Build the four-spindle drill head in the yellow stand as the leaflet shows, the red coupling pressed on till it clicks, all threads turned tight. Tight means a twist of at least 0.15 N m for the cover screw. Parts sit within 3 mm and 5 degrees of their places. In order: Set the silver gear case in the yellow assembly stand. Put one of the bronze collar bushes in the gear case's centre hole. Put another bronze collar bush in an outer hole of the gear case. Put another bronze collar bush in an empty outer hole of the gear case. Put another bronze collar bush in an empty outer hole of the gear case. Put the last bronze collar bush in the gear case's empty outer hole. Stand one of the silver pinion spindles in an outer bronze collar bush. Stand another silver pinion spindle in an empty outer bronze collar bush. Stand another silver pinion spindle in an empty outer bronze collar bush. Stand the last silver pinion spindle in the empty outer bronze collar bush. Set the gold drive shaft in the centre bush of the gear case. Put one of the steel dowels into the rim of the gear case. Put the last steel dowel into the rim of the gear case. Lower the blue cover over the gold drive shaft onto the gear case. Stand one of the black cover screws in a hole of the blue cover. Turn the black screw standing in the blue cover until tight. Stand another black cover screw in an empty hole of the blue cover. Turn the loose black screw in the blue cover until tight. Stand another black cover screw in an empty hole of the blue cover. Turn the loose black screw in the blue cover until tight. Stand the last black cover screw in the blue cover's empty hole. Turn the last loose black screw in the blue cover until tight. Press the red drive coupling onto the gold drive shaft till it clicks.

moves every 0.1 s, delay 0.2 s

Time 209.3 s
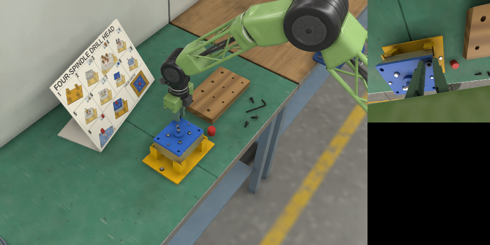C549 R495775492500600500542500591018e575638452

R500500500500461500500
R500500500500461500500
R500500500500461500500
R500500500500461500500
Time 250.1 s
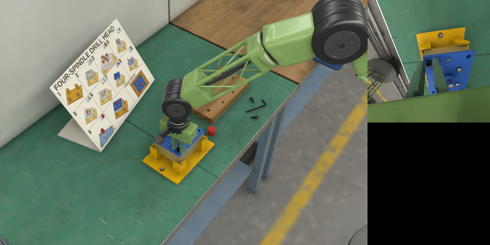C549 R495774457500600500407500537018e587641445

R500500500500461500500
R500500500500460500500
R500500500500460500500
R500500500500463500482
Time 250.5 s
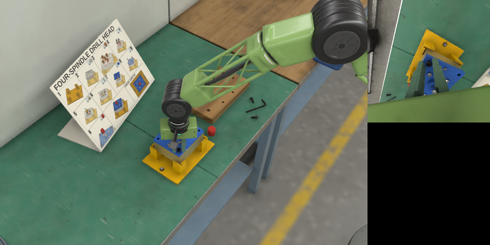C549 R495774457500600500403500478018e587641445

R500500500500476500500
hold
hold
hold
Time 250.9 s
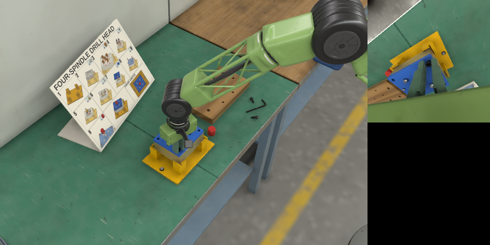C549 R495774456500600500422500438011e587641445

hold
hold
hold
R500500500500517500500
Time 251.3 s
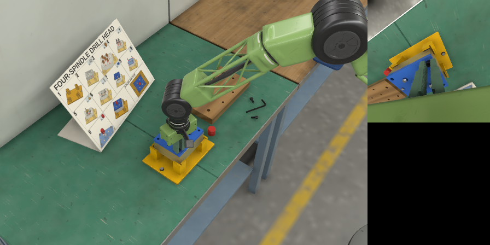C549 R495774456500600500421500438010e587641445

R500500500500533500500
R500500500500539500500
R500500500500539500500
R500500500500539500500
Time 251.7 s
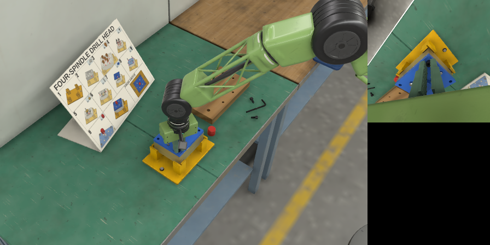C549 R495774456500600500403500474010e587641445

R500500500500539500500
R500500500500539500500
R500500500500539500500
R500500500500539500500
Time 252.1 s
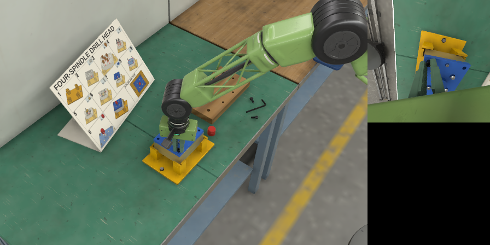C549 R495774457500600500406500533010e587641445

R500500500500540500500
R500500500500540500500
R500500500500539500500
R500500500500539500500
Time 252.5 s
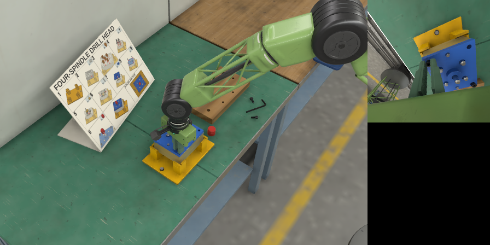C549 R495774457500600500442500581010e587641445

R500500500500539500500
R500500500500539500500
R500500500500539500500
R500500500500539500500
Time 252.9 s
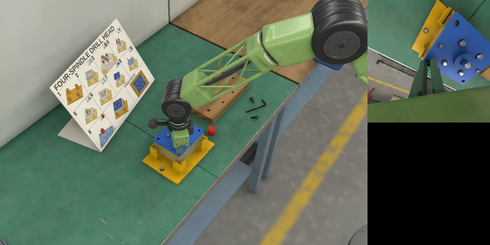C549 R495774456500600500498500600010e587642445

R500500500500539500500
R500500500500540500500
R500500500500540500500
R500500500500539500500
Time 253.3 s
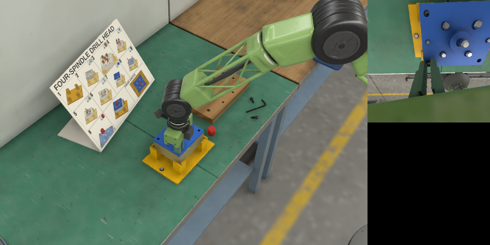C549 R495774456500600500555500583010e587642445

R500500500500539500500
R500500500500539500500
R500500500500539500500
R500500500500539500500
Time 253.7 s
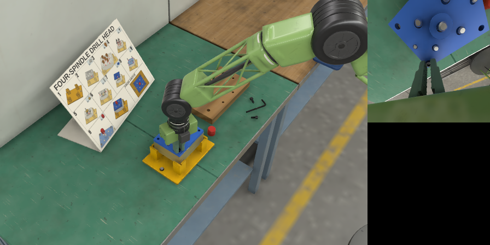C549 R495774456500600500593500537010e587642445

R500500500500539500500
R500500500500539500500
R500500500500539500500
R500500500500540500500
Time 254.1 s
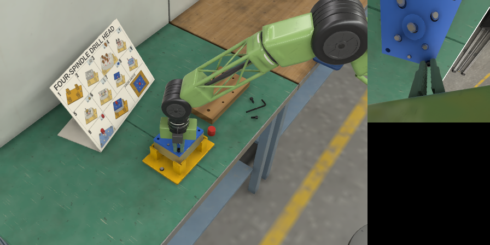C549 R495774456500600500599500486010e587642445

R500500500500540500500
R500500500500539500500
R500500500500539500500
R500500500500539500500
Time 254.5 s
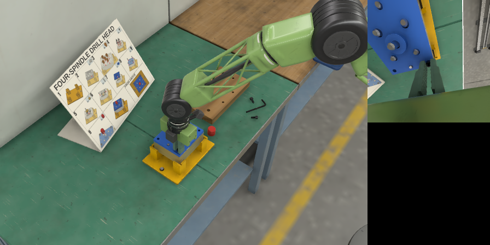C549 R495774456500600500573500432010e587642445

R500500500500539500500
R500500500500537500510
R500500500500524500508
R500500500500509500500
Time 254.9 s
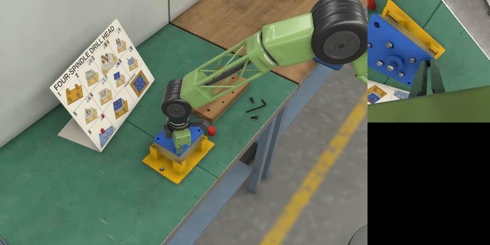C549 R495774456500600500515500401011e587642445

hold
hold
hold
R500500500500483500500
R500500500500466500500
